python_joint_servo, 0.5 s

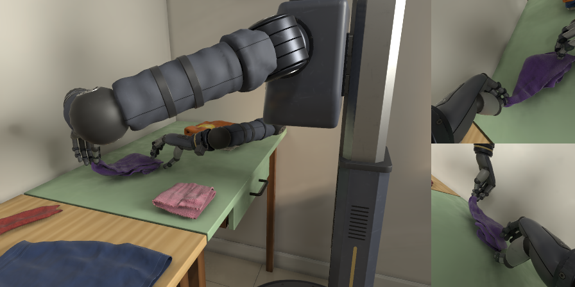R joints 22 22 -69 110 -45 -67 77, 500 5 830, 64 9 -77, 76 10 64, 36, tips 15 21 124, 21 72 125, 4 72 125, -13 73 122, -27 75 109. L joints 68 44 -76 86 75 -50 -2, 616 168 875, 0 0 -100, -74 68 0, 0, tips 15 -48 121, 23 -59 127, 3 -53 125, -12 -49 122, -28 -50 109. Torso joints 684. Base. Camera -70 824 1201, 39 -87 -31, -92 -39 -4
right.servo_j([0.377, 0.376, -1.211, 1.915, -0.784, -1.162, 1.343])
right.gripper.move(0.036)
right.move_thumb(0.015, 0.021, 0.124)
right.move_index(0.021, 0.072, 0.125)
right.move_middle(0.004, 0.072, 0.125)
right.move_ring(-0.013, 0.073, 0.122)
right.move_little(-0.027, 0.075, 0.109)
left.servo_j([1.181, 0.763, -1.333, 1.509, 1.315, -0.874, -0.028])
left.gripper.move(0.000)
left.move_thumb(0.015, -0.048, 0.121)
left.move_index(0.023, -0.059, 0.127)
left.move_middle(0.003, -0.053, 0.125)
left.move_ring(-0.012, -0.049, 0.122)
left.move_little(-0.028, -0.050, 0.109)
torso.move(0.684)
base.move(0.000, 0.000, 0.000)

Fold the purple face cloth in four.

right.servo_j([0.405, 0.369, -1.213, 1.893, -0.762, -1.156, 1.348])
right.move_index(0.021, 0.072, 0.126)
right.move_middle(0.004, 0.072, 0.126)
left.move_thumb(0.021, -0.078, 0.102)
left.move_index(0.020, -0.032, 0.114)
left.move_middle(0.005, -0.043, 0.119)
left.move_ring(-0.012, -0.050, 0.122)
left.move_little(-0.028, -0.051, 0.109)
